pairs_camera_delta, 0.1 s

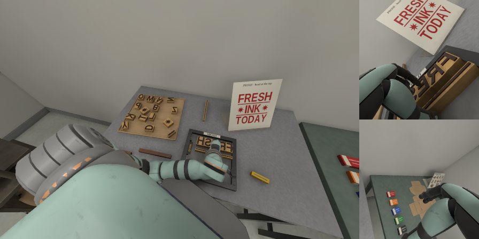R 474 -48 42, 2 62 78, 97 -21 14, 81, tips 13 -10 103, 18 89 104, 3 90 105. L 170 147 596, 9 38 92, -26 90 -35, 37, tips 13 -6 105, 13 -73 105, 6 -37 62. Base. Head 35 50. Camera 1473, -2 -62 -78

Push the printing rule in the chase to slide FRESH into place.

R: position x=+0 y=+0 z=+0 rotation rx=+0.0 ry=+0.0 rz=+0.0 | L: position x=+4 y=-11 z=+9 rotation rx=+0.0 ry=+0.0 rz=+0.0 grip=-1 thumb thumb_x=+0 thumb_y=+0 thumb_z=+0 index index_x=+0 index_y=+0 index_z=+0 middle middle_x=+0 middle_y=+0 middle_z=+0 | base forward=+0 left=+0 turn_left=+0.0 | head pan=-0.1 tilt=-0.1
